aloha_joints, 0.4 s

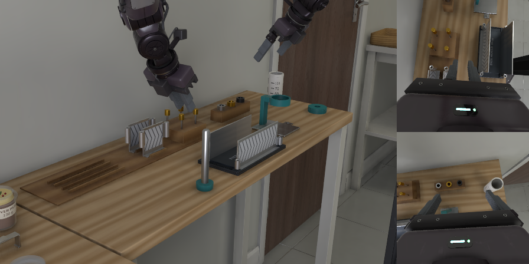R joints -15 68 -20 120 -23 -43 -93, 442 -310 188, 58 -3 -82, -5 -100 0, 110. L joints 64 42 -102 88 -35 8 -139, 450 70 123, 1 -57 -82, -100 0 -1, 24. Torso joints 916. Base. Camera -309 1037 503, 56 -75 -34, -80 -60 2
[1.113, 0.735, -1.789, 1.539, -0.615, 0.132, -2.427, 0.21, -0.260, 1.194, -0.345, 2.093, -0.410, -0.754, -1.622, 1.00, 0.916, 0.000, 0.000, 0.000]

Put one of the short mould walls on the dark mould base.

[1.162, 0.616, -1.805, 1.172, -0.669, 0.384, -2.536, 0.21, -0.262, 1.196, -0.345, 2.094, -0.408, -0.754, -1.621, 1.00, 0.916, 0.000, 0.000, 0.000]
